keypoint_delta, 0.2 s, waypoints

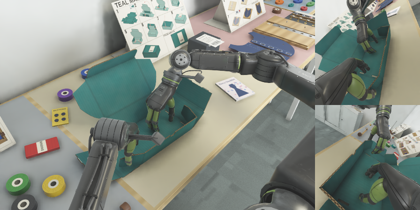R 30 650 672, 9 99 -12, -74 -1 -68, 56, tips 15 11 125, 24 83 125, 6 82 125, -10 40 66, -22 39 60. L -68 621 522, 1 100 5, -9 5 -99, 58, tips 15 -10 124, 24 -83 126, 6 -83 125, -10 -40 66, -22 -39 59. Base. Camera 669, 1 65 76, 100 -2 0

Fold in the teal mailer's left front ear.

R500521500513497508496500492t499498500i499501500m500518503r500500500l500500500 L500493526500500505499501496t500498500i500500500m500500500r500500500l500500500 B500500500
